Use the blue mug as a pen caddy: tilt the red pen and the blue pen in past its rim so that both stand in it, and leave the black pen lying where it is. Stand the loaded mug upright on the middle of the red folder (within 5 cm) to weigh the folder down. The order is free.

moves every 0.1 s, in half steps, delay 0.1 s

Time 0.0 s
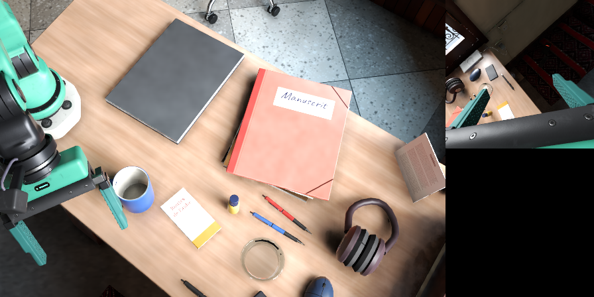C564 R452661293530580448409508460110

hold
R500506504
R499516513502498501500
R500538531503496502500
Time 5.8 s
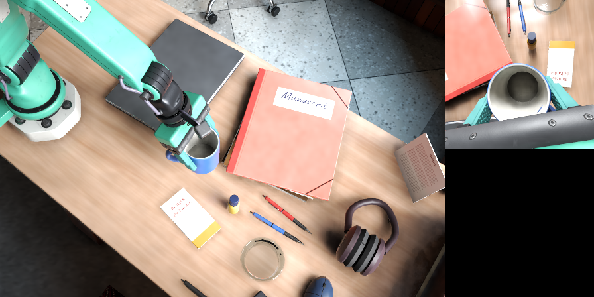C564 R495721359535592486451506413079

R646508569500476500500
R644518568501478498500
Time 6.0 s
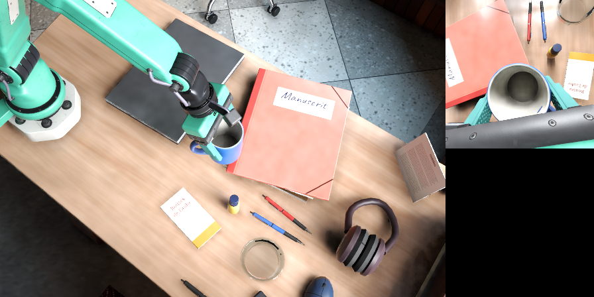C564 R507720364536593489458506409079

R642520567499480497500
R631520562499482497500
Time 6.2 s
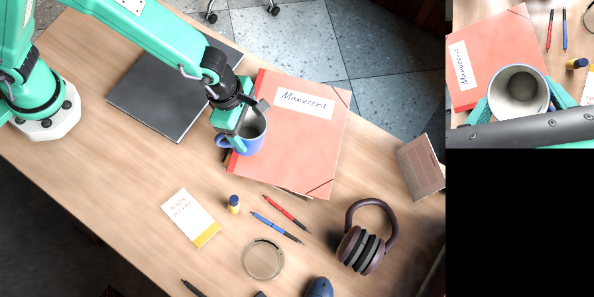C564 R520722370537593492464506407079

R617516555500486500500
R588512541500490500500
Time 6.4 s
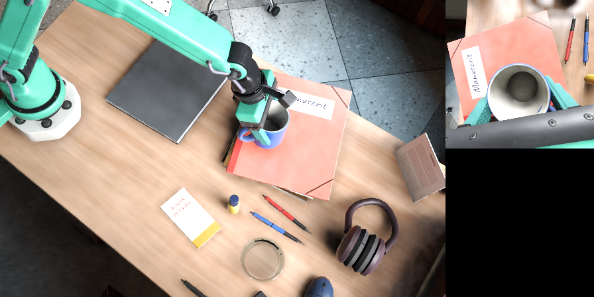C564 R532723375537592493470506405079

R560508529
R531504515499496497500
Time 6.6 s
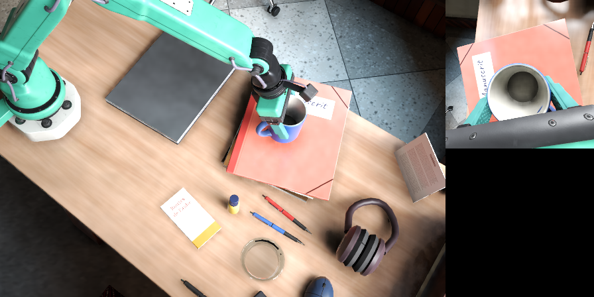C564 R540725379537593495473506404079

hold
hold
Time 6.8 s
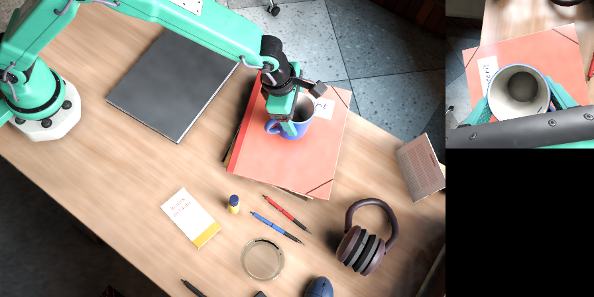C564 R544725381538593495474506404079

hold
R500500500
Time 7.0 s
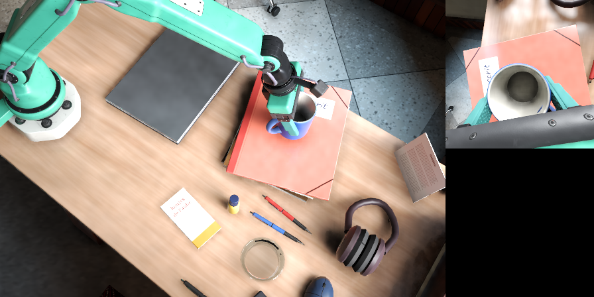C564 R544725381538592495475506403079

R500504500
R500512500
R500518500
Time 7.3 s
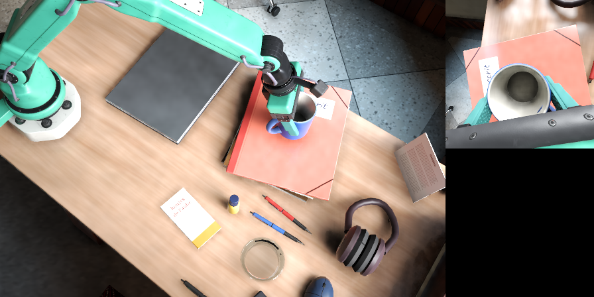C564 R544726381538592495475506403079

R500522500
R500520500
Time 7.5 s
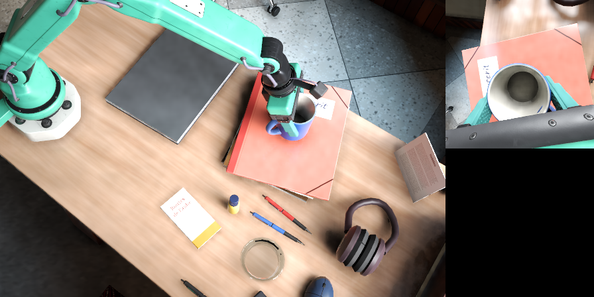C564 R544727381538592495475506403079

R500518500
R500512500
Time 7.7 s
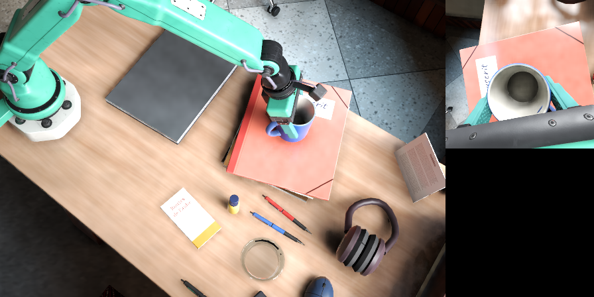C564 R544729381538592495475506403079

hold
hold
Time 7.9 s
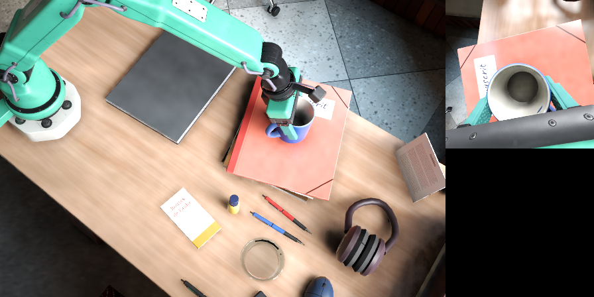C564 R544731381538592495475506403079

R500502500500500500531
hold
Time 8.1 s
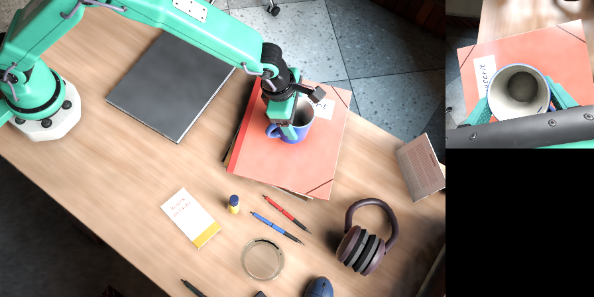C564 R544731381538592495475506403079

hold
hold
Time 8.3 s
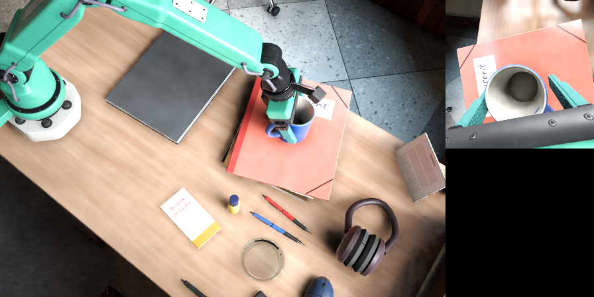C564 R544731381538592495475506403107

R500500500
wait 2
R497490501
R493478500
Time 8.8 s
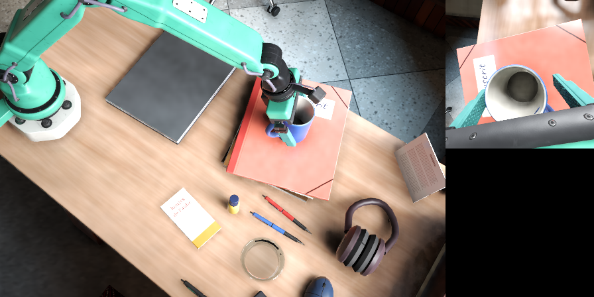C564 R544731381538592495475506403110

R487454501501502498500
R481436500
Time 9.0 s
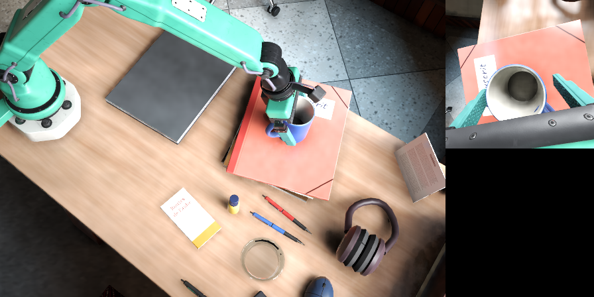C564 R544730381538592495475506403110

R475424491500506496500
R471426475500508496500
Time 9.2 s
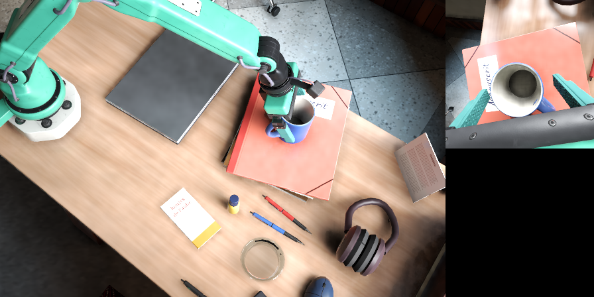C564 R543725381539592495474506404110

R472444444500514496500
R475468416502520494460
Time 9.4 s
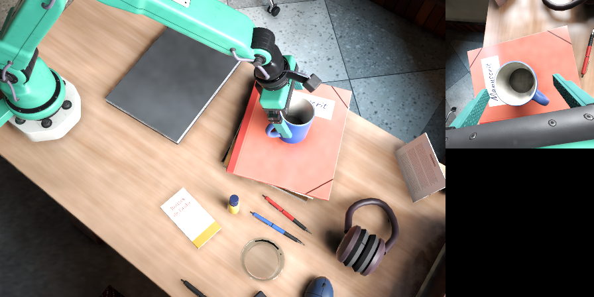C564 R540718380540591495472507404110

R479500392502526494460
R482526379501530491460
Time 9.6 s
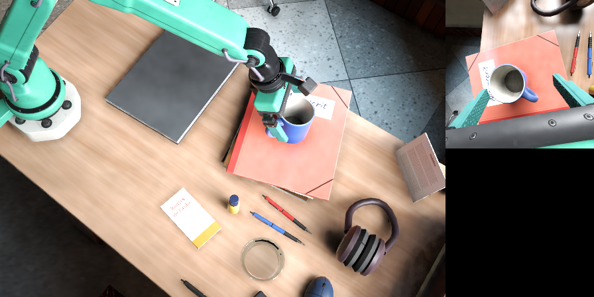C564 R538714373541591493467507406110

R481554377501530491460
R482572382499528490460
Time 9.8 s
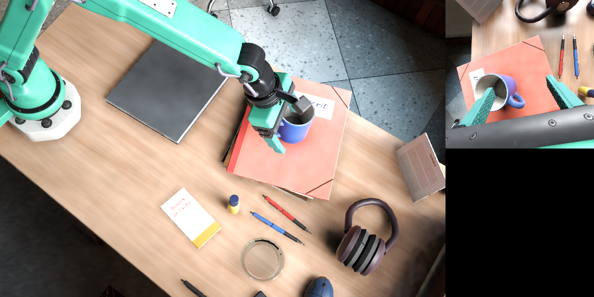C564 R536715363543590489459509409078

R484586391499526490466
R488592400499522490500
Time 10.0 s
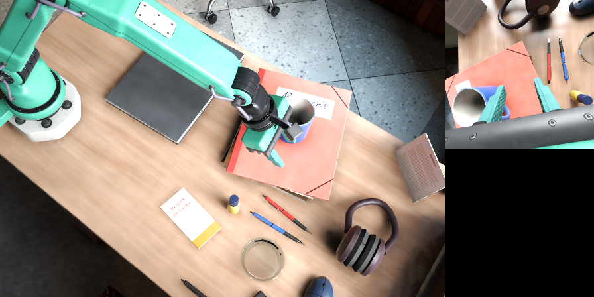C564 R535721353544589486452510413039

R491588416500518493500
R494578435499514494500
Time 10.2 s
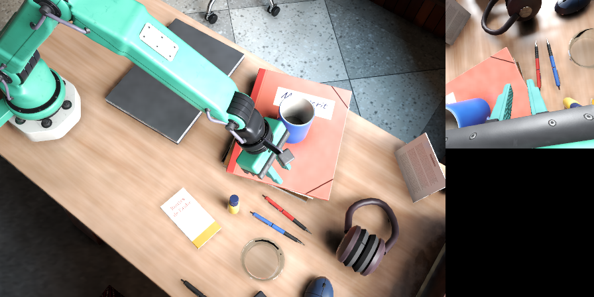C564 R533729344545587482446511417025

R496560457500510496500
R499540476
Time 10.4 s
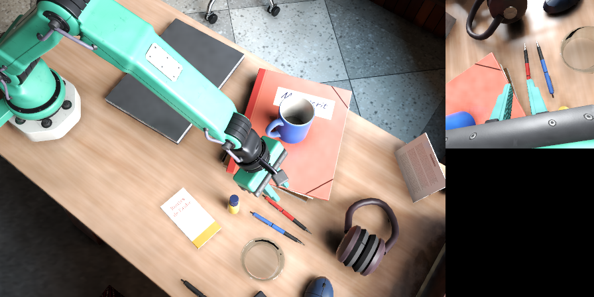C564 R533737338546586480442512419025

R499520490
R500508496
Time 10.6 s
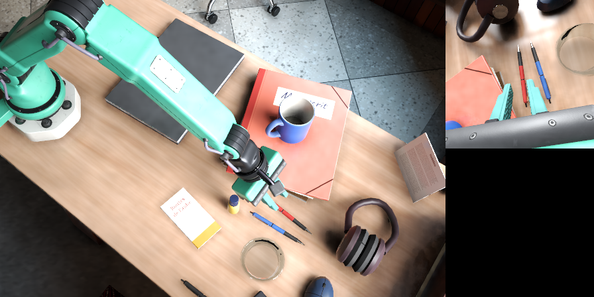C564 R533741335546586479440513421025

hold
R500500500500500500500
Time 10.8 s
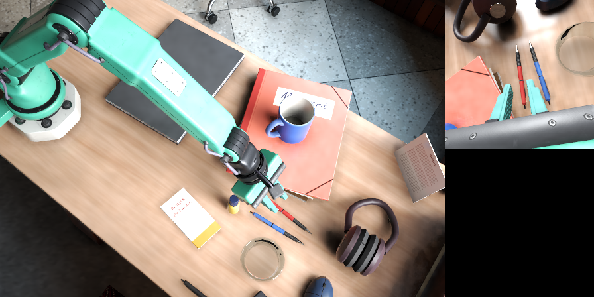C564 R533742335547586479440513421025

hold
R502500501
R503510499502502501500
R504520500503504502500
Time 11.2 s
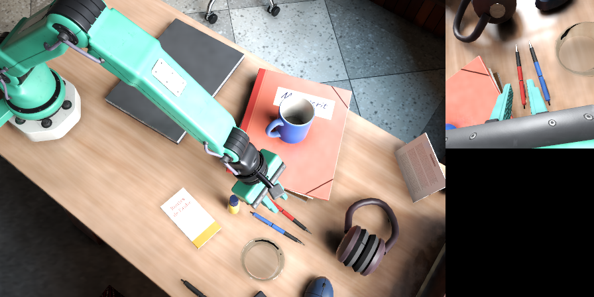C564 R533742335547586479440513421025

R507534500505506503500
R509542501505506503500
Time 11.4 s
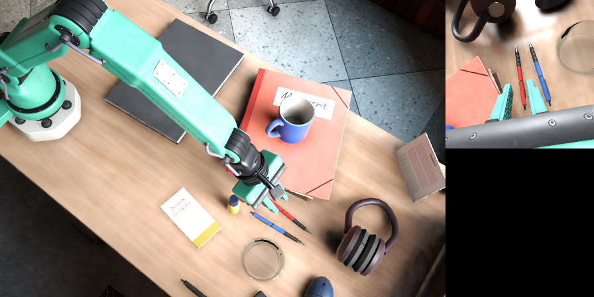C564 R533743335546586479439513422025

R508540498
R506532499502502501500
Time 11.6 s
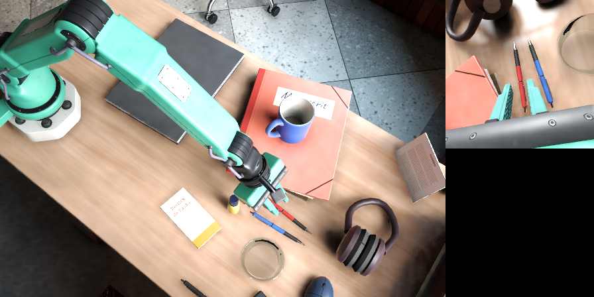C564 R534747335545587480438514423025

R504518498
R502510501
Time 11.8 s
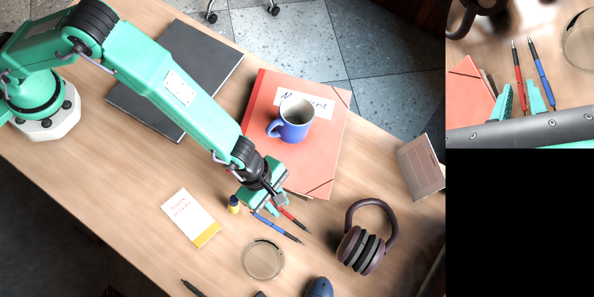C564 R535750335544587480437514424025

hold
hold
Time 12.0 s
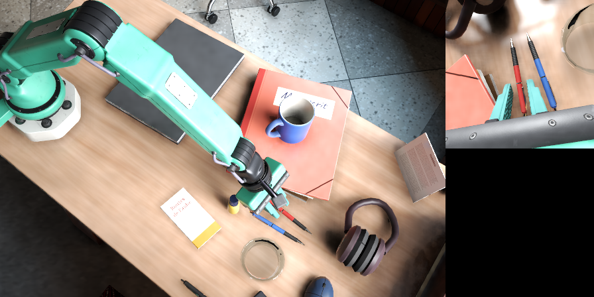C564 R535751335544587480437514424025

R500502500500502500475
hold
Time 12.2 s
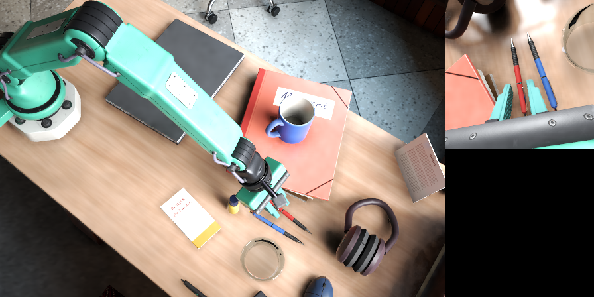C564 R535751335544587480437514424025

hold
R500500500500500500500
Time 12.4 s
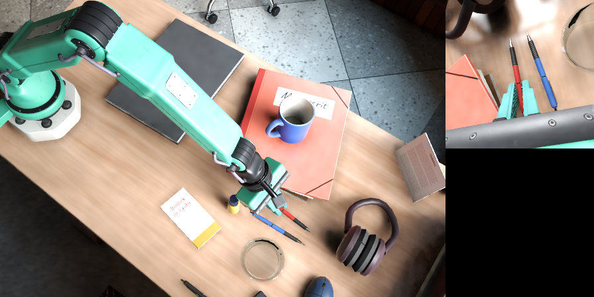C564 R535751335544587480437515424010

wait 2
R497488501
R497474505503504499500
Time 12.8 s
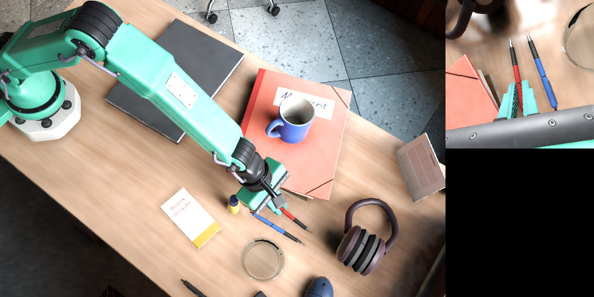C564 R535751335544587480437515424010

R500446514509516494500
R503424528518532490500
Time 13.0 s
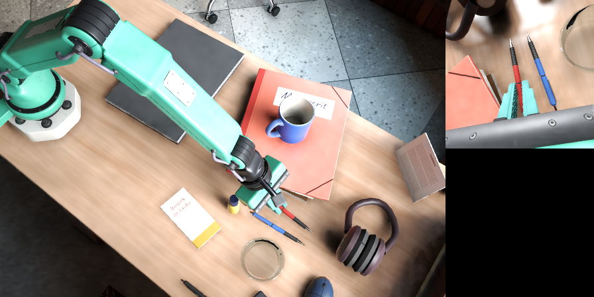C564 R534748335544587480436516425010

R512398545531554482500
R517384558543572477500
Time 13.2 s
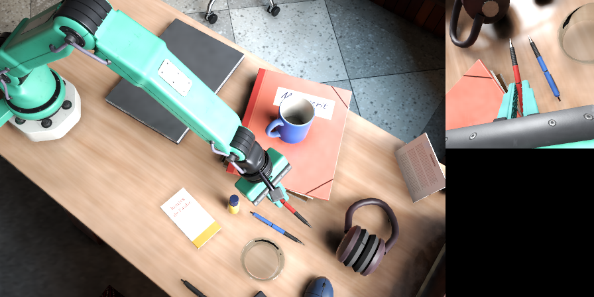C564 R535741338545587480429522433010

R524378567550582473500
R527382569555584473500
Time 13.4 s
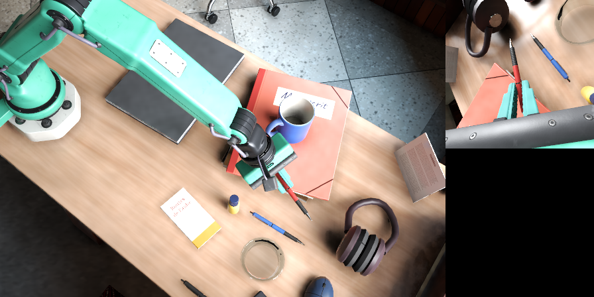C564 R537731343548586481418536455010

R528384572557584474500
R527386569558584475500
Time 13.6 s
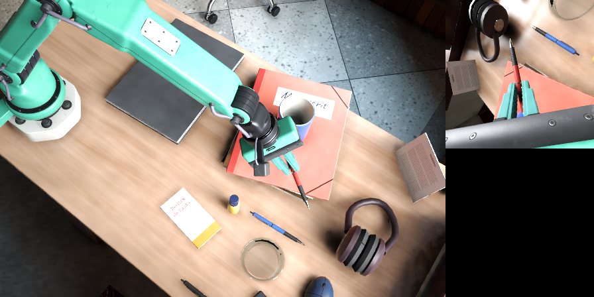C564 R539721349550585483414548483010

R528386572559584474500
R528390572561582475500
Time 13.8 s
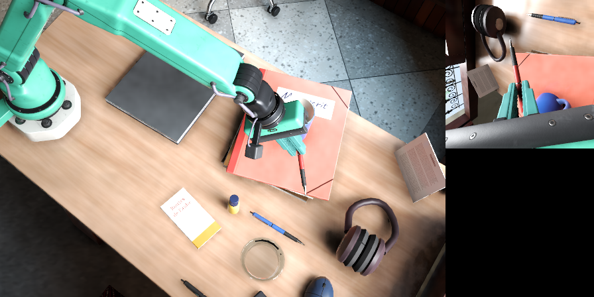C564 R541711355553584484417555514010

R529396573563582476500
R531418579565580480500
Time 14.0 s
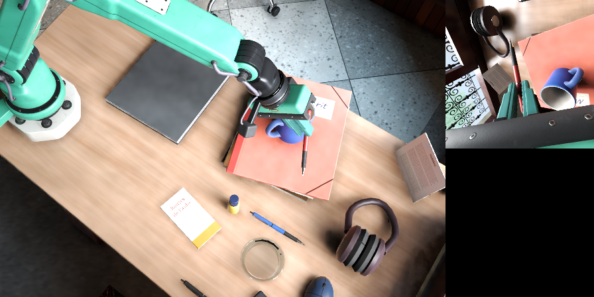C564 R544701361556582486429556543010

R531442586567578481500
R531478589567574481500
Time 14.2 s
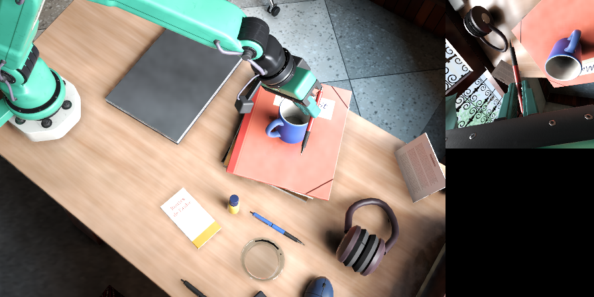C564 R546694367558581488446549569010

R532506591563568483500
R528522579552554485500
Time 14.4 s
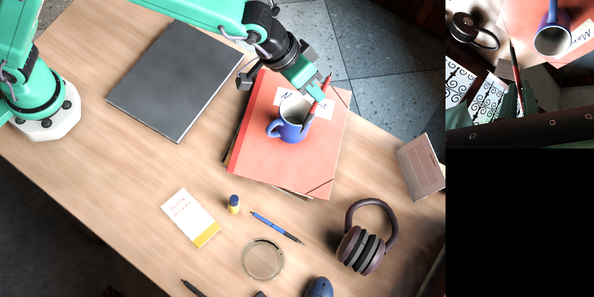C564 R549692375560579491466536587010

R521526561539538491500
R512516534522522495500
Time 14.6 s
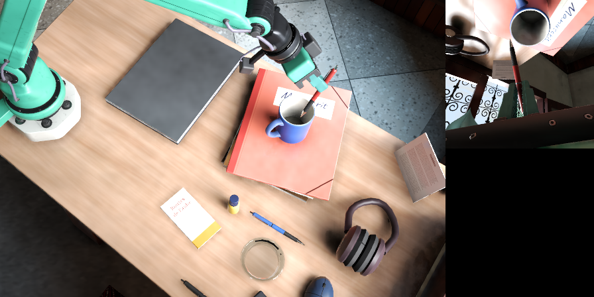C564 R551694382562578493482523596010

R505510518
hold
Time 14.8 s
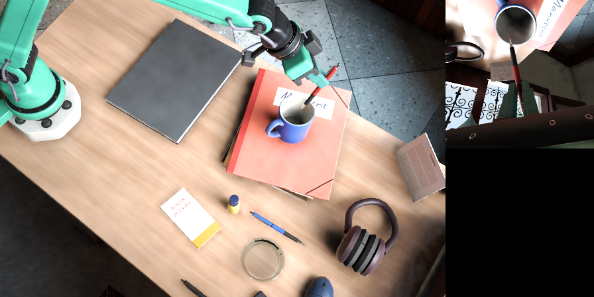C564 R552696384563578494488517598010

hold
R500500500
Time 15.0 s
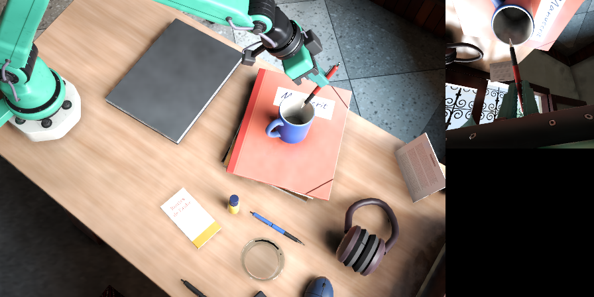C564 R553696385563578494489516598010

hold
R498506499
R497514498
R493532496
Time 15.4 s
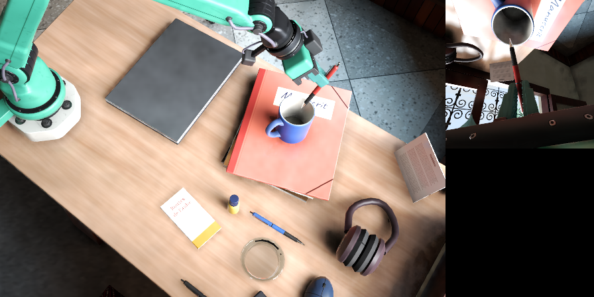C564 R553696385563578494488516598010

R490548494500502500500
R486566491
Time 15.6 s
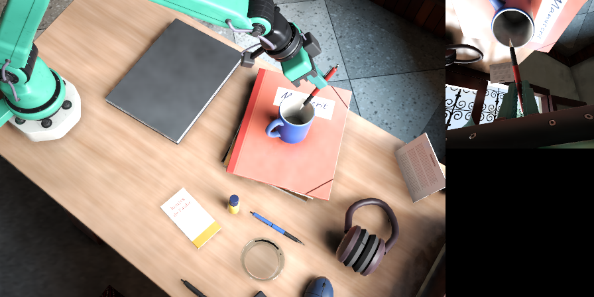C564 R552698385563578494489516598010

R483578489
R483580489500502500500
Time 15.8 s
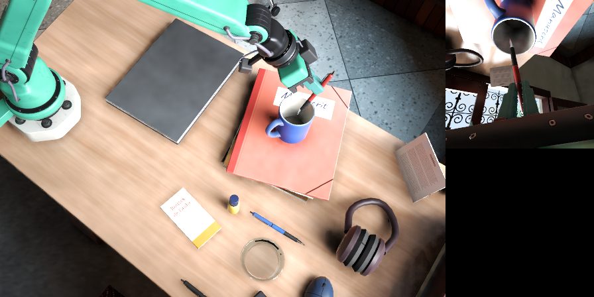C564 R551703384562578494489516598010

R483578489
R486566491500502500500
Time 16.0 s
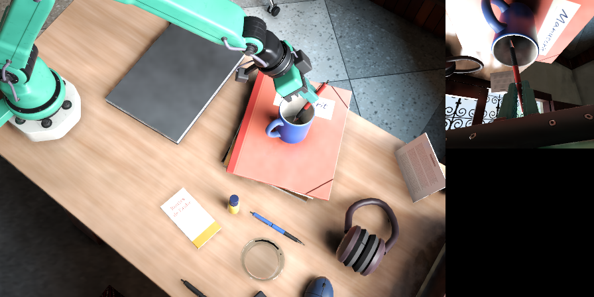C564 R550710383563578494490516598010

R490552494
R493534496
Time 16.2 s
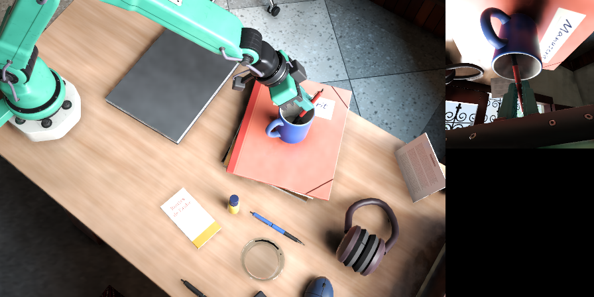C564 R548717382562578493490516598010

R494522498
R496510500
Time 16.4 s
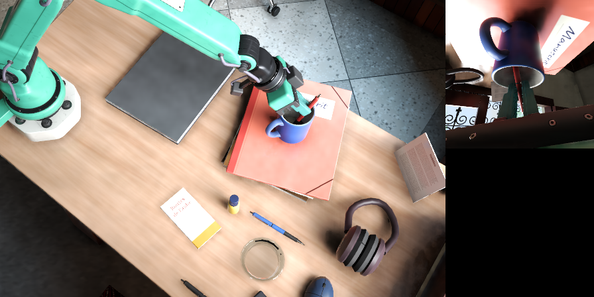C564 R548721382562578493490516598010

hold
hold
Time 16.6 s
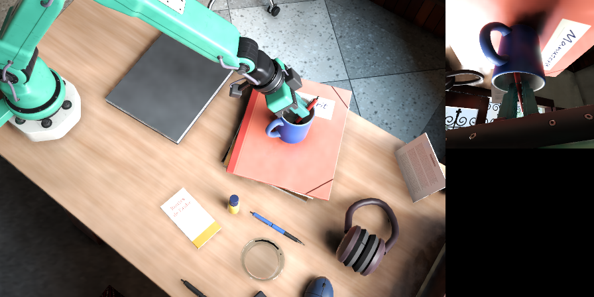C564 R547722382562578493491516598010

hold
R500500500500500500515
R500500500500500500511
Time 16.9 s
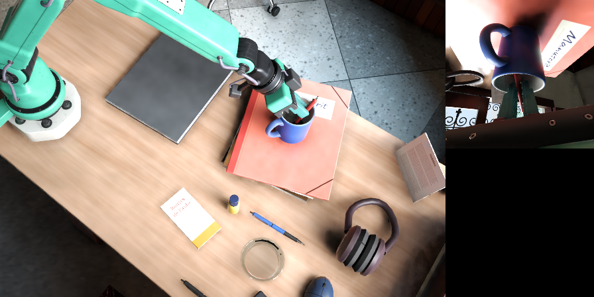C564 R547722382562578493490516598010

hold
hold
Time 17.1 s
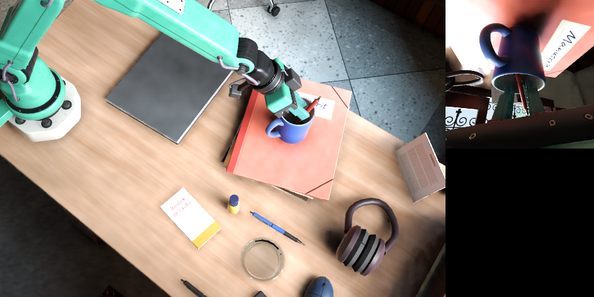C564 R547722382562578493491516598021

hold
hold
R496490500497496501504
